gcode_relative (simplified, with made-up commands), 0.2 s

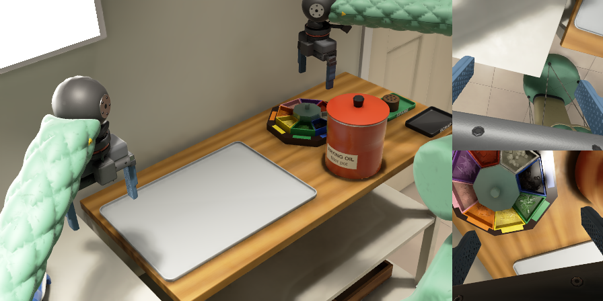R 790 -431 199, 0 0 -100, -99 17 0, 110. L 584 364 319, 0 0 -100, 0 -100 0, 110. Camera -181 707 982, 64 -52 -57, -66 -75 -5

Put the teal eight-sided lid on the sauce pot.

M2
